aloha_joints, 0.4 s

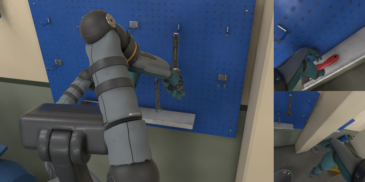R joints 168 -4 -90 45 -56 115 -123, 260 53 453, 0 0 -100, 100 0 0, 96, tips 15 -12 123, 21 106 124, 4 106 125, -13 107 122, -28 104 102. L joints -7 79 34 69 59 -74 16, 362 652 48, 0 0 -100, -71 -71 0, 34, tips 15 -22 125, 24 -72 126, 6 -71 125, -10 -40 66, -21 -39 60. Torso joints 856. Camera -10 -442 842, 36 75 -54, 88 -47 -6
[-0.119, 1.375, 0.588, 1.203, 1.027, -1.294, 0.271, 0.36, 0.015, -0.022, 0.125, 0.024, -0.072, 0.126, 0.006, -0.071, 0.125, -0.010, -0.040, 0.066, -0.021, -0.039, 0.060, 2.936, -0.068, -1.579, 0.788, -0.979, 2.010, -2.148, 1.00, 0.015, -0.012, 0.123, 0.021, 0.106, 0.124, 0.004, 0.106, 0.125, -0.013, 0.107, 0.122, -0.028, 0.104, 0.102, 0.856]

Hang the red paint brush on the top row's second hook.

[-0.112, 1.355, 0.512, 1.163, 1.038, -1.210, 0.266, 0.36, 0.015, -0.022, 0.125, 0.025, -0.071, 0.126, 0.006, -0.072, 0.125, -0.010, -0.040, 0.065, -0.021, -0.039, 0.060, 2.933, -0.076, -1.581, 0.779, -0.981, 2.009, -2.152, 1.00, 0.015, -0.012, 0.123, 0.021, 0.106, 0.124, 0.004, 0.106, 0.125, -0.013, 0.107, 0.122, -0.028, 0.104, 0.102, 0.856]
